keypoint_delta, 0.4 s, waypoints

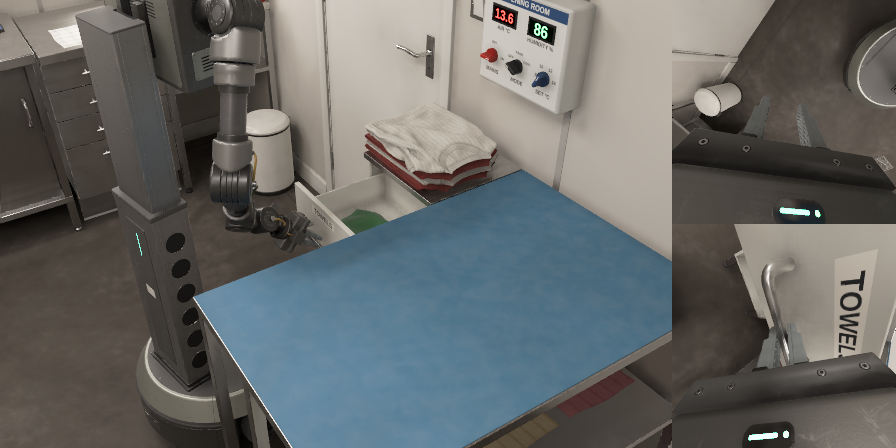R -113 1259 1698, 66 64 39, 55 -77 33, 12. L -366 979 2290, 20 97 17, -44 24 -86, 38. Base. Camera 1959, -2 58 82, 100 4 0

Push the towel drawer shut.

R635500579506492503494509496 L500500500 B500500500
